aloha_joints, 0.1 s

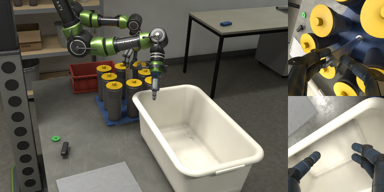R joints 25 14 90 -41 -101 -99, 478 -481 333, -1 0 -100, 43 90 0, 61, tips 0 -39 145, 12 39 147, -12 38 146. L joints -29 22 71 -9 -88 -115, 491 -61 277, -41 -29 -87, 70 51 -50, 19, tips 0 17 143, 12 -18 145, -12 -19 146. Torso joints 844. Base. Camera -24 -1627 1038, 32 80 -50, 94 -35 4
[-0.510, 0.376, 1.235, -0.162, -1.542, -2.004, 0.15, 0.000, 0.017, 0.143, 0.012, -0.018, 0.145, -0.012, -0.019, 0.146, 0.431, 0.247, 1.570, -0.714, -1.770, -1.728, 0.48, 0.000, -0.039, 0.145, 0.012, 0.039, 0.147, -0.012, 0.038, 0.146, 0.844, 0.000, 0.000, 0.000]

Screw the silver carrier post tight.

[-0.555, 0.454, 1.115, -0.092, -1.415, -2.605, 0.03, 0.000, 0.005, 0.139, 0.012, -0.009, 0.143, -0.012, -0.008, 0.142, 0.431, 0.246, 1.571, -0.713, -1.770, -1.728, 0.49, 0.000, -0.039, 0.145, 0.012, 0.039, 0.147, -0.012, 0.039, 0.146, 0.844, 0.000, 0.000, 0.000]
